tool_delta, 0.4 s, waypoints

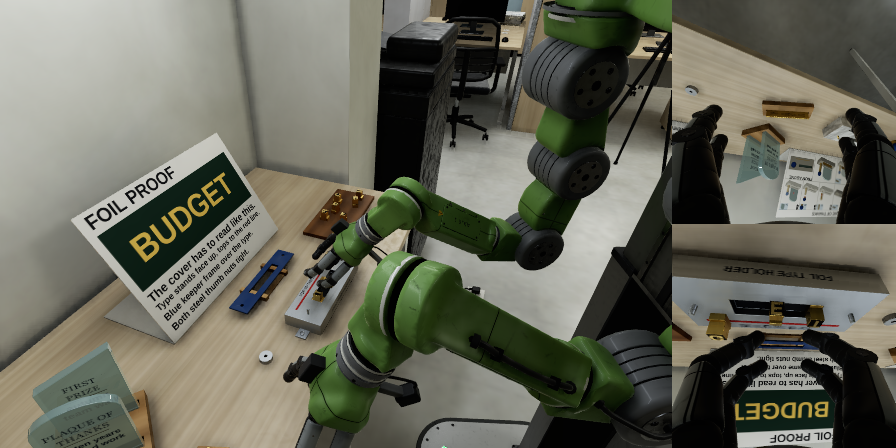R -41 576 661, -63 75 17, -26 0 -97, 39, tips 19 -28 147, 18 28 147, -18 27 146, -18 -27 147. L -50 492 262, -47 88 -1, 1 0 -100, 126, tips 18 74 147, 18 -74 147, -18 -74 147, -18 74 147. Base. Camera 1478, -1 57 82, 100 1 0

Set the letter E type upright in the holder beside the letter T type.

R512492492509498511499t500499500i500500500r500500500 L499500501500500500500m500500500r500500500 B500500500
